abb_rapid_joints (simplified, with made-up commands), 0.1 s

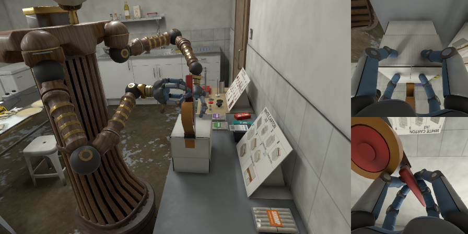R joints 35 52 -98 139 -30 -86 23, 631 52 1195, 97 26 0, -18 67 72, 8, tips 0 -16 174, 31 -1 179, 27 12 169, -6 -1 168. L joints 72 97 -111 123 102 -40 -78, 573 235 976, 15 -51 -85, 51 77 -38, 89, tips 0 54 179, 55 0 179, 1 -54 178, -55 0 179. Torso joints 355. Base. Camera 1046 -855 1544, -44 79 -43, 89 45 -7
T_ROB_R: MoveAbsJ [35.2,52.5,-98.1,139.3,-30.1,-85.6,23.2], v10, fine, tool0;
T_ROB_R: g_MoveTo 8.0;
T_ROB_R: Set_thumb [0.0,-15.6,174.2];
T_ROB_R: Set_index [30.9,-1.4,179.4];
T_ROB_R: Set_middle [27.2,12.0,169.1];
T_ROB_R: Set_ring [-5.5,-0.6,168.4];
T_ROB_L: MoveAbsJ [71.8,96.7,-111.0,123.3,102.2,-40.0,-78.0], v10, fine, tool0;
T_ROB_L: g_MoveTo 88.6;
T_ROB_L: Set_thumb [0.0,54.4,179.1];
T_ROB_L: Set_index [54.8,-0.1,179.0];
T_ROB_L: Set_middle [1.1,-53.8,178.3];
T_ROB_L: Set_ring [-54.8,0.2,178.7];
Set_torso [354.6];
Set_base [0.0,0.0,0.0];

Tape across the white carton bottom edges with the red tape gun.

T_ROB_R: MoveAbsJ [35.1,50.0,-97.3,139.1,-30.8,-84.7,27.8], v100, fine, tool0;
T_ROB_R: g_MoveTo 0.5;
T_ROB_R: Set_thumb [-2.0,3.6,160.9];
T_ROB_R: Set_index [-15.8,-0.3,148.4];
T_ROB_R: Set_middle [0.4,-13.7,151.8];
T_ROB_R: Set_ring [13.1,-0.2,153.3];
T_ROB_L: MoveAbsJ [71.2,97.3,-111.3,123.3,101.4,-40.0,-76.8], v30, fine, tool0;
T_ROB_L: g_MoveTo 84.5;
T_ROB_L: Set_thumb [0.0,54.0,178.8];
T_ROB_L: Set_index [54.5,-0.1,179.0];
T_ROB_L: Set_middle [0.6,-50.1,178.7];
T_ROB_L: Set_ring [-49.6,0.5,178.1];
Set_torso [352.9];
